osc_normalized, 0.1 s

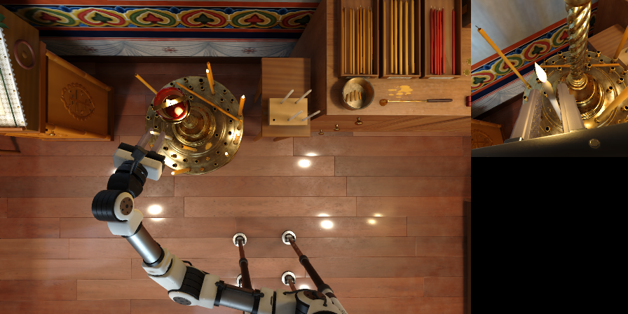R 754 406 437, 72 -25 -65, -34 -94 -1, 22. Base. Camera 683 211 1173, 1 -2 -100, -4 -100 2

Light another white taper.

[-0.050, 0.016, 0.044, 0.000, 0.000, 0.000, 0.60, 0.000, 0.000, 0.000]
